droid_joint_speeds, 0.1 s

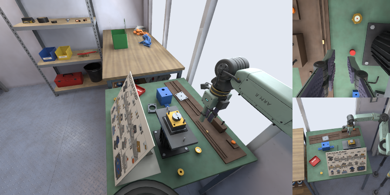R joints 94 102 -79 110 -74 96 1, 587 -270 152, -1 0 -100, -30 95 1, 22. Torso joints 610. Base. Head 0 42. Camera 239 0 586, 74 0 -67, 0 -100 0

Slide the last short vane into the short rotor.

[0.00, -0.27, -0.33, -0.29, -0.32, -0.18, -0.47, 0.82, 0.000, 0.000, 0.000, 0.00, 0.00, 0.00]
